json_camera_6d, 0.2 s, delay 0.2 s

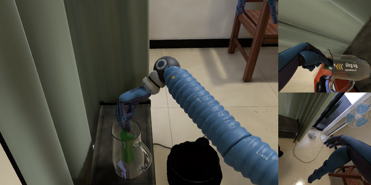R 440 -286 971, 3 79 61, -70 -42 58, 116, tips 15 -27 139, 23 111 142, 6 111 142, -11 111 137. L -37 116 887, -13 96 25, 99 11 7, 0, tips 17 -42 143, 15 -56 142, 6 -37 70, -9 -36 58. Camera 1206, -2 -79 -61
{"right": {"position": [0.440, -0.286, 0.971], "rotation": [-0.713, 0.445, -0.542, -0.700, -0.422, 0.576], "gripper": 0.116, "thumb": [0.015, -0.027, 0.139], "index": [0.023, 0.111, 0.142], "middle": [0.006, 0.111, 0.142], "ring": [-0.011, 0.111, 0.137]}, "left": {"position": [-0.037, 0.116, 0.887], "rotation": [-0.036, -0.252, 0.967, 0.991, 0.115, 0.067], "gripper": 0.000, "thumb": [0.017, -0.042, 0.143], "index": [0.015, -0.056, 0.142], "middle": [0.006, -0.037, 0.070], "ring": [-0.009, -0.036, 0.058]}}

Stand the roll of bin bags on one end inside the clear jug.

{"right": {"position": [0.440, -0.286, 0.971], "rotation": [-0.713, 0.444, -0.542, -0.700, -0.423, 0.575], "gripper": 0.116, "thumb": [0.015, -0.027, 0.139], "index": [0.023, 0.111, 0.142], "middle": [0.006, 0.111, 0.142], "ring": [-0.011, 0.111, 0.137]}, "left": {"position": [-0.038, 0.129, 0.898], "rotation": [-0.036, -0.253, 0.967, 0.991, 0.117, 0.067], "gripper": 0.000, "thumb": [0.015, -0.052, 0.142], "index": [0.017, -0.043, 0.137], "middle": [0.007, -0.038, 0.068], "ring": [-0.009, -0.035, 0.058]}}
